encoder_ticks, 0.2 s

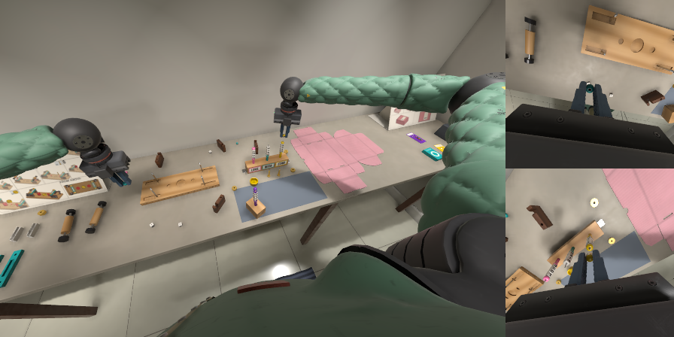R joints 92 63 -101 113 -93 81 -105, 702 -357 199, 0 0 -100, -43 -90 0, 13. L joints 88 66 -96 125 84 -84 60, 614 307 206, 0 0 -100, 0 -100 0, 14. Torso joints 720. Base. Head -17 49. Camera 137 -24 696, 62 -20 -76, -30 -95 0
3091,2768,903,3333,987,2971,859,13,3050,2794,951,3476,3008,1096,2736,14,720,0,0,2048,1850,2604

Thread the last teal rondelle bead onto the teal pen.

3090,2768,903,3333,986,2969,859,8,3050,2794,951,3476,3008,1096,2736,9,720,0,0,2048,1850,2603
